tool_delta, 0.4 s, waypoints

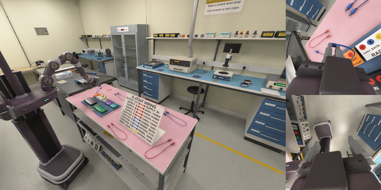R -889 475 577, 0 100 0, -36 0 -93, 94. L -606 618 1470, 46 73 50, 0 56 -83, 14. Base. Camera 773, -2 47 88, 100 3 0

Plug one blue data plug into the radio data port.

R500500500500500500500 L536561484495491431487 B500500500
